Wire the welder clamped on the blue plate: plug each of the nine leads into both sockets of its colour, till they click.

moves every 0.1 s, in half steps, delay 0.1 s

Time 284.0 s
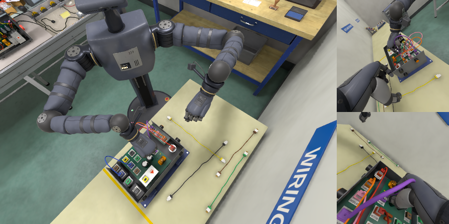C564 R468681288504600497578494438000t516539625i516554626m506545563r490543556l478542551e366640310 L516655319500600501566500575033t515486624i515420625m506456574r490460566l479461559e568633401

R500516500
R497518500
R496518501
R497520500
R496520498 L500502497
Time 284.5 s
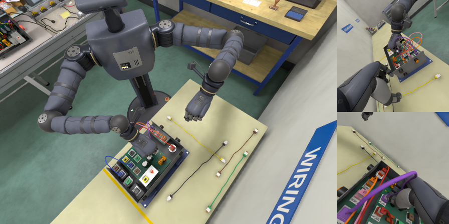C564 R468683288506600496578493438000t516539625i516554626m506545563r490543556l478542551e366642310 L516655319500600500566500575033t515486624i515420625m506456574r490460566l479461559e568633401

hold
hold
hold
R497520500 L505504496500498500500
R497524500 L511508492500494500500
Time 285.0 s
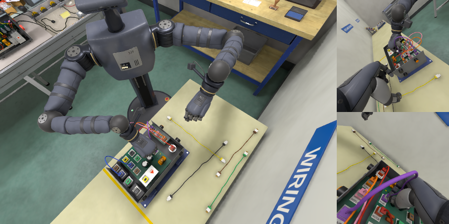C564 R468683288506600496578493438000t516539625i516554626m506545563r490543556l478542551e365642310 L516655319500600500566500575033t515486624i515420625m506456574r490460566l479461559e568633402

R497530500 L521516488497486500500
R497532500 L530524483497480500500
R496532501 L540532481497474500500e507504520
L551538475497468500500e506506525
R496530501 L555542473497464500500e504508519
